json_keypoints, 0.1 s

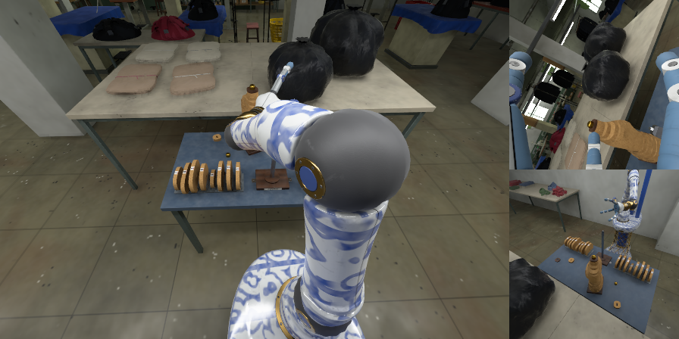R 589 -28 513, 76 -65 0, 0 0 -100, 142, tips 0 -82 147, 71 41 147, -71 41 147. Base. Head -7 49. Camera 18 142 815, 66 -8 -75, -12 -99 0
{"arm": {"points": [497.4, 49.3, 513.0, 588.7, -28.3, 594.4, 589.4, -28.1, 432.3], "thumb": [0.0, -81.9, 146.6], "index": [70.8, 40.9, 146.7], "middle": [-70.8, 40.9, 146.7]}, "base": [0.0, 0.0, 0.000], "head": [-0.121, 0.849]}

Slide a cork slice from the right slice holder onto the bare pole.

{"arm": {"points": [497.4, 49.3, 487.8, 588.7, -28.2, 569.2, 589.4, -28.1, 407.1], "thumb": [0.0, -81.8, 146.7], "index": [70.7, 40.7, 146.8], "middle": [-70.7, 40.7, 146.8]}, "base": [0.1, -0.2, 0.001], "head": [-0.119, 0.850]}
